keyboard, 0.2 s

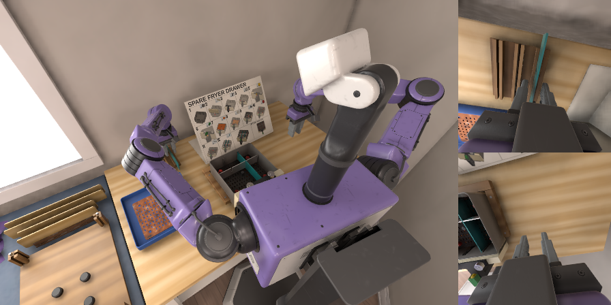R 277 624 720, 0 100 0, 84 0 54, 28. L -283 747 726, 0 100 0, 84 0 54, 28. Base. Camera 796, 0 72 69, 100 1 0

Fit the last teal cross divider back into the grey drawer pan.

-
